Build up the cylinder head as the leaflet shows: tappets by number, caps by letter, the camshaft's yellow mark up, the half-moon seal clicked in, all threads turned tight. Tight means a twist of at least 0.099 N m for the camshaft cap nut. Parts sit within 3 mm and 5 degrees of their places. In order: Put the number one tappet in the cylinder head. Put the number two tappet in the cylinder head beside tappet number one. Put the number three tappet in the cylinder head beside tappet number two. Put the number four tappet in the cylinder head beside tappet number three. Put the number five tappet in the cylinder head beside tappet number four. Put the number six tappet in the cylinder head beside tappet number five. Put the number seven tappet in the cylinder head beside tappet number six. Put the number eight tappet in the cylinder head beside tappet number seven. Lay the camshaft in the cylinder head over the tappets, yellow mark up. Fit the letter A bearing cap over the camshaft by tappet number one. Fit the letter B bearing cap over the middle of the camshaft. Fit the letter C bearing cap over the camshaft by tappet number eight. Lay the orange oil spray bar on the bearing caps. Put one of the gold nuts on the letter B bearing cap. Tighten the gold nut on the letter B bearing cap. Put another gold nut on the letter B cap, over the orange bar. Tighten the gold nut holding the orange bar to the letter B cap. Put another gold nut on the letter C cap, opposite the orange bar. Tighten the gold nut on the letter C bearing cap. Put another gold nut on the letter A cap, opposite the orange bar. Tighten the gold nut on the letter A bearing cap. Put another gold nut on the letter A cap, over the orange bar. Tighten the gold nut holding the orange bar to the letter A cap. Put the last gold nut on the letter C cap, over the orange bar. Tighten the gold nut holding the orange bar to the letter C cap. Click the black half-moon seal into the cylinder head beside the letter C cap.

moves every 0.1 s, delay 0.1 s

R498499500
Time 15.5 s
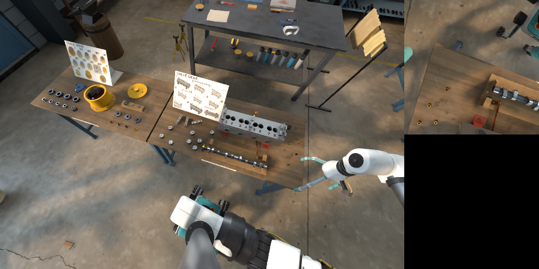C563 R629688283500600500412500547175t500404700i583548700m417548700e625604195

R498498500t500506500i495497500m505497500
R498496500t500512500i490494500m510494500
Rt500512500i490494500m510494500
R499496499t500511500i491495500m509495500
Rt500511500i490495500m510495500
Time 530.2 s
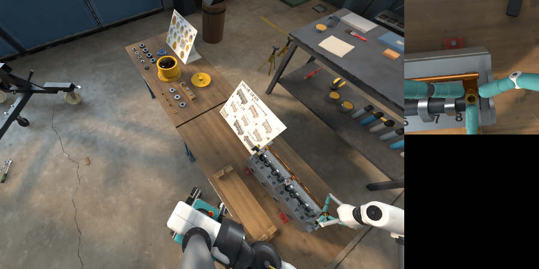C563 R644709244499600499503500400020t500484667i514508667m486509667e621650159

R498499499501424500500
R499499499501424500500
R499499500500423500500
R499499500500423500500
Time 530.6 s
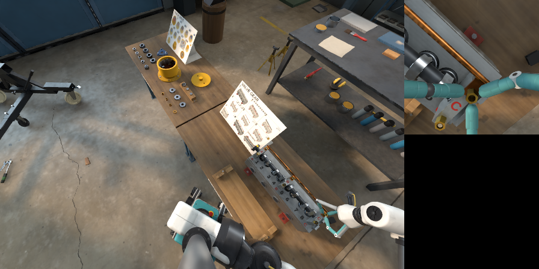C563 R644709244499600500577500437020t500484667i514508667m486509667e621650159

R498499500500423500500e500503499
R498498500501428500500
R498498499501448500500
R499498500500471500500
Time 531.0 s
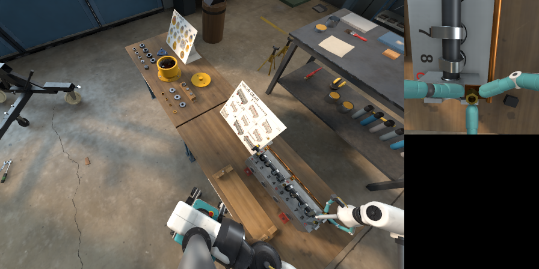C563 R644709244500600500599501517020t500484667i514508667m486509667e621650159

hold
hold
hold
hold
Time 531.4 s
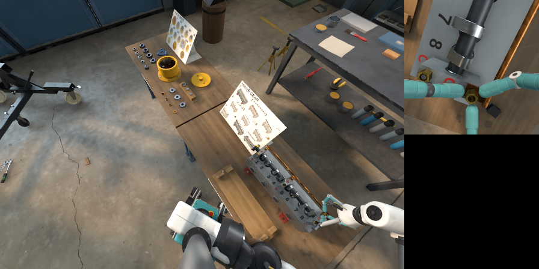C563 R644709244499600500591501541020t500484667i514508667m486509667e621650160

R498500499500505500500t500505500i496498500m504497500
R498501500500514500500
R498501499500534500500
R498500500500553500500t500505500i496498500m504498500
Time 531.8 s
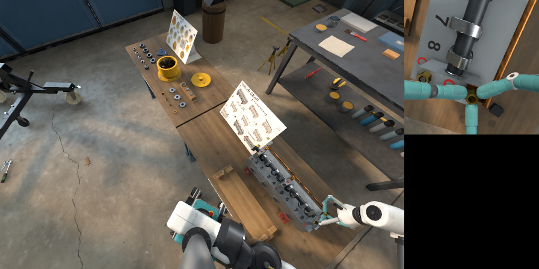C563 R644709244499600500594501534012t500488667i511507667m489506667e621650160

R498499500500568499500t500501500i500499500m501500500
R499499500500574499500t500503498i496498498m504497498e499502498
R499500499500576500500t500505496i493496496m507495495
R499499499500576500500t500507495i491495494m509494494
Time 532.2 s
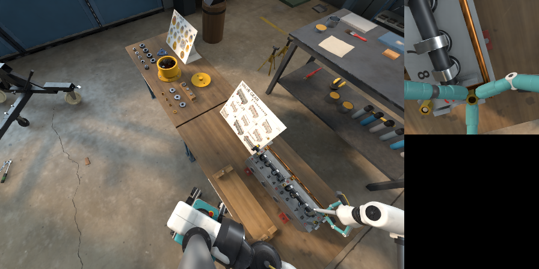C563 R644709244500600500593500462010t500489667i510506667m490506667e621650159

R498499499500576500500
R498499500499576500500i492496495
R498499500499576500500e500501499
R498499500500576500500
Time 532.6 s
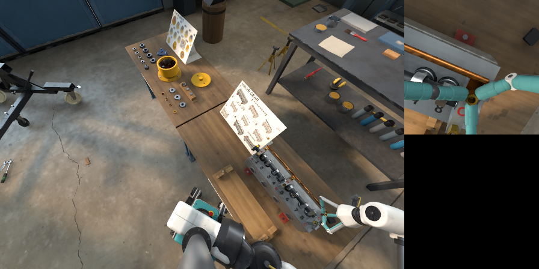C563 R644710244500600500533500405009t500490666i510506666m490505667e621650159

R499498499500577500500
R498498499500577500500
R498498499499577500500e500500500
R498498499499576500500
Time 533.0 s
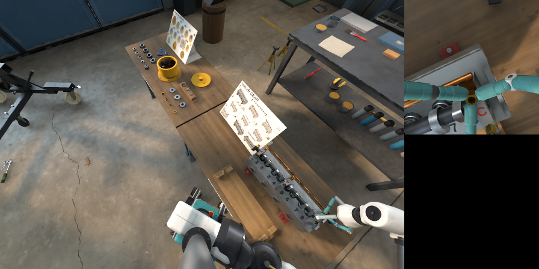C563 R644710244499600500450500414009t500490666i509506666m490505666e621649159

R498498499499576499500
R498498499500576499500
R498499499500576499500e499502499
R498499499500576500500
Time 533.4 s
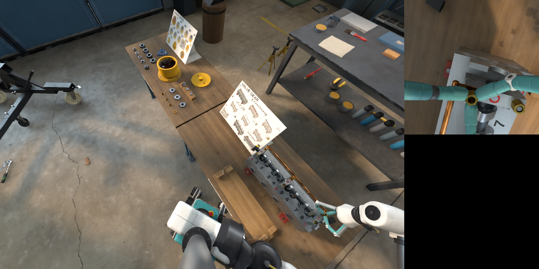C563 R644710244500600500402500481009t500489666i509506666m490505666e621649159

R498498499500576500500
R498498499500577500500
R498498500500577500500
R498499500500577500500t500506497i493495496m510497495
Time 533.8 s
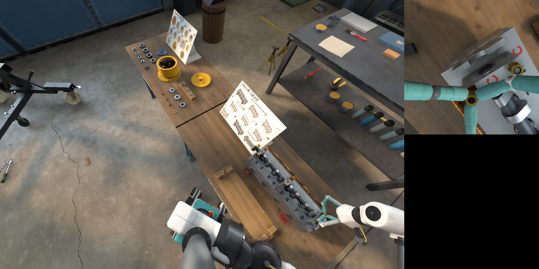C563 R644710244500600500421500562009t500490666i509506666m490505666e621649159

R498499500500576500500e500500501
R498499500499572500500
R498498500499552500500
R498498500500530500500
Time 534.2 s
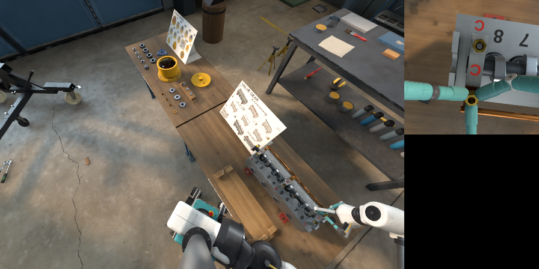C563 R644710244499600500493500600009t500490666i509506666m490505666e621649159

hold
hold
hold
hold
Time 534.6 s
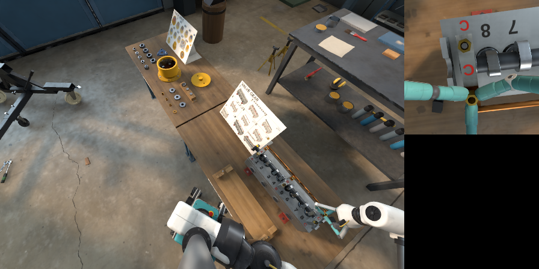C563 R644710244499600500510500599009t500490666i509506666m490505667e621649159

R498497499500494500500t500503499i496497498m505498498
R498496499500485500500t500501500i499500500m501500500
R498496500500466499500t500499500i501500500m499500500
R498496500500447499500t500498500i502501500m499501500e500501500
R499497500500433499500t500497499i502501499m499501499e500504499
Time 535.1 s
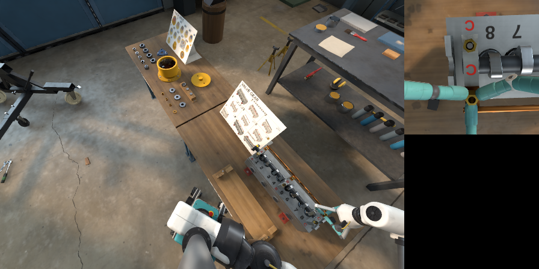C563 R644709244499600500496500600011t500489667i509507667m489505667e621649159

R499498500500426500500t500497499i503501499m498502499
R499499500500424500500i502501500m498502499
R498499499500424500500t500499500
R498498499501424500500t500499501i501500501m499501501
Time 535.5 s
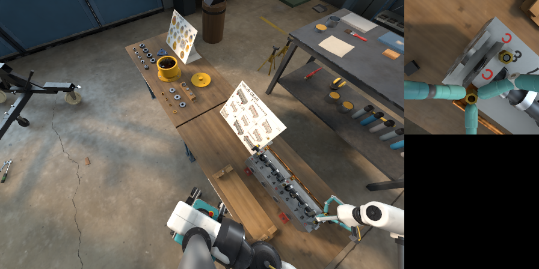C563 R644709244500600500434500576016t500486666i512508666m487507667e621649159

R498498499501424500500t500499501i501500501e499502499
R499498500501424500500t500499501i501500501
R499499500500423500500t500499501
R499499500500423499500i501500500
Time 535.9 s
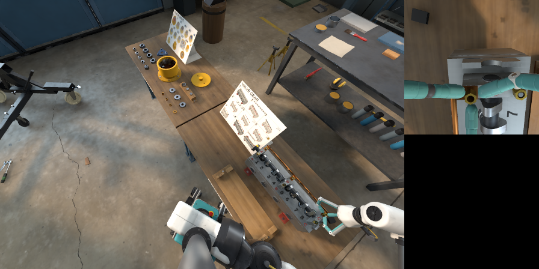C563 R644709244499600500401499490019t500484667i513508667m486508667e621650159

R498499500500423500500
R498498500501424500500e499502498
R498498500501424500500
R499498500501424500500
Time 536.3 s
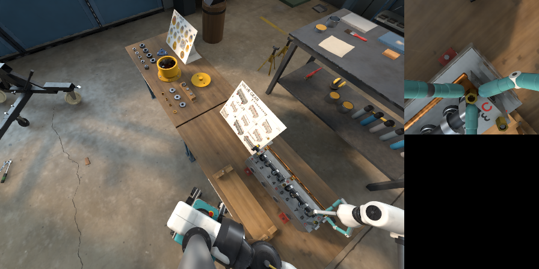C563 R644709244499600499443499418020t500484668i514508667m486508667e621649160

R499499499501424500500
R499499499500424500500
R499499499501424500500e499501499
R498498500501424500500
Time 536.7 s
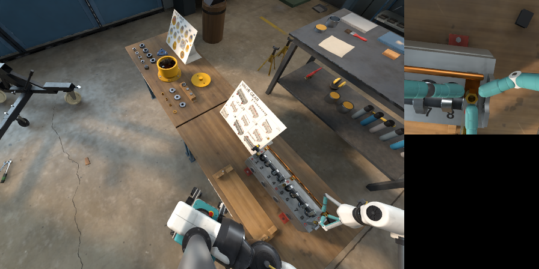C563 R644709244499600500524500403020t500484668i514508667m486508667e621649159

R498498500501423500500
R498499500500423500500
R498499500500423500500e500502499
R499499500500424500500
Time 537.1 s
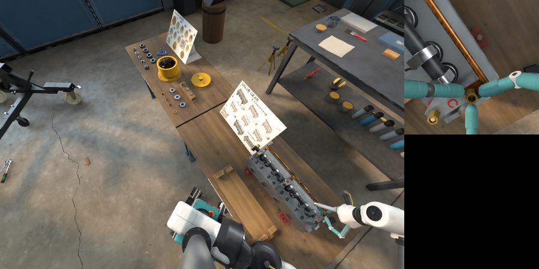C563 R644709244499600500589500455020t500484668i514508667m486508667e621650159

R499498500501428500500
R499498499501448500500
R498498499500471500500
R498499499500489500500
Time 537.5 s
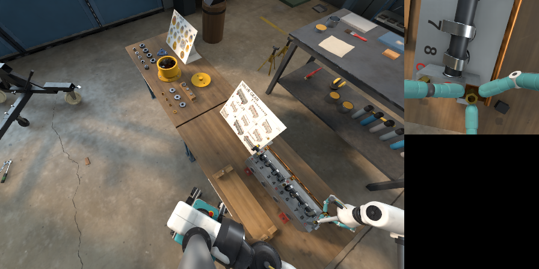C563 R644709244499600500595500532020t500484668i514508667m486508667e621650159

hold
hold
hold
R499500500500506500500t500505500i496498500m504498500
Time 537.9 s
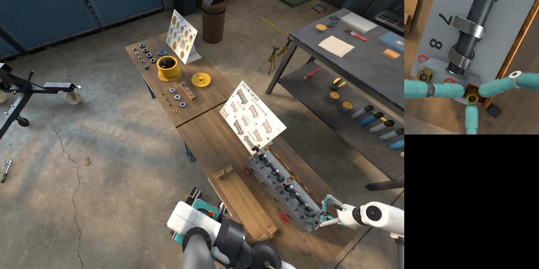C563 R644709244499600500591501541020t500484668i514508667m486508667e621650159

R499501500500514500500
R499501500500534500500t500505500i496498500m504497500e499502498
R498500500500553500500t500505500i496498500m504497500
R498499500499568499500t500501500i500500501m500499500
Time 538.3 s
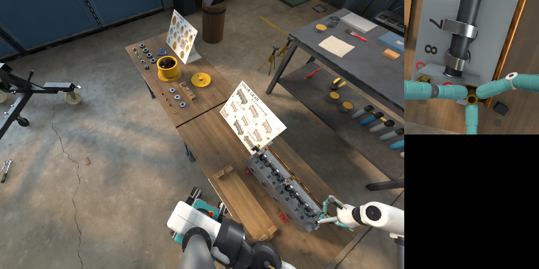C563 R644710244499600500596501528012t500488668i511506667m489506667e621650159

R498499500499574500500t500503498i497498498m503498498
R499499500499575500500t500506495i493496495m507496495e500502499
R499499500500576500500t500508495i490495494m510494494
R499499499500576499500i491495495
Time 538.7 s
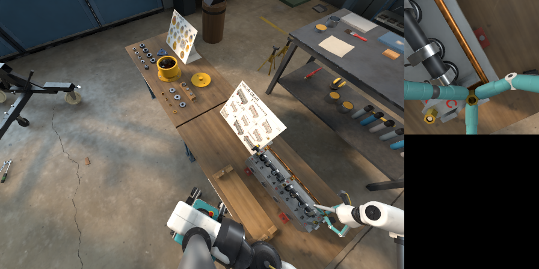C563 R644710244499600500583501444009t500490667i510506667m490506667e621650159

R499498499500577499500m509495495
R498498499500576500500m509496495
R498498499500576500500e499500499
R498498499500576500500
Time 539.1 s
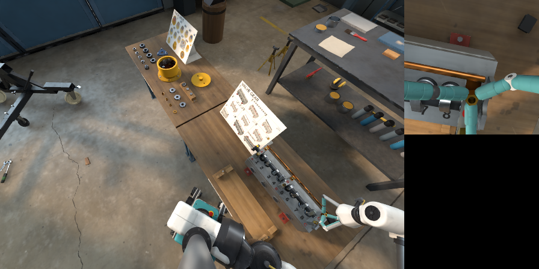C563 R644710244500600500512500401009t500490667i510506667m490505667e621650159

R498498499499577500500
R498498499500577500500
R498498499500577500500e499502498
R498498499500576500500
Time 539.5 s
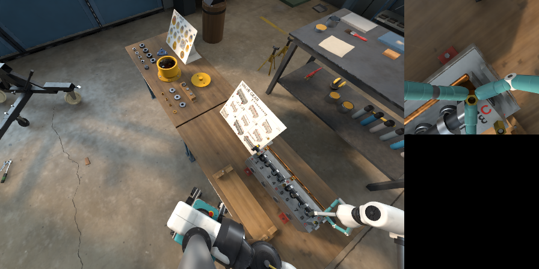C563 R644710243499600500433499426009t500490667i510506667m490505667e621649159

R498498499500576500500
R498498499499576500500
R498498499499576500500
R498499500499576500500m510497494e500501499
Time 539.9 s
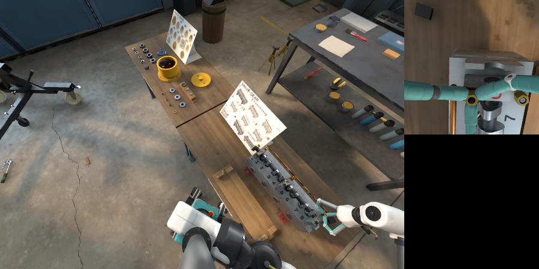C563 R644710244499600500400499502009t500490667i509506667m490505667e621649159

R498498500500576499500
R498498500500577499500
R498498500500577499500
R498499500500577500500
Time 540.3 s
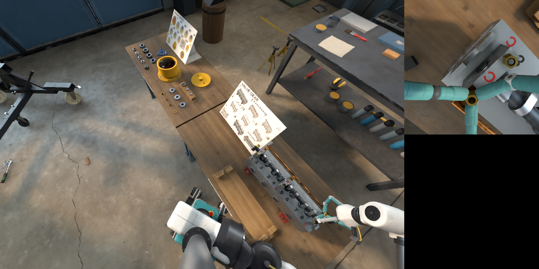C563 R644710244500600500436500577009t500490667i509506667m490505667e621649159

R498498500500572500500e499501498
R498499500500552500500
R498499500500529500500
hold
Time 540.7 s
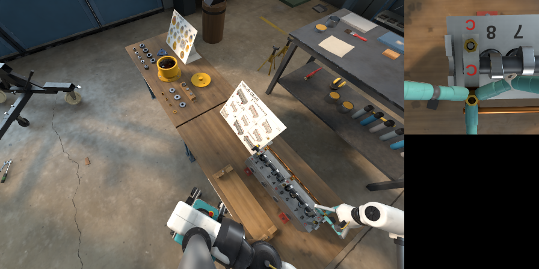C563 R644710244500600500500500600009t500490667i509506667m490506667e621649159

R498498500500503500500
hold
Rt500506496i493494495m510497495
R498498500500497500500t500503499i496497498m505498498
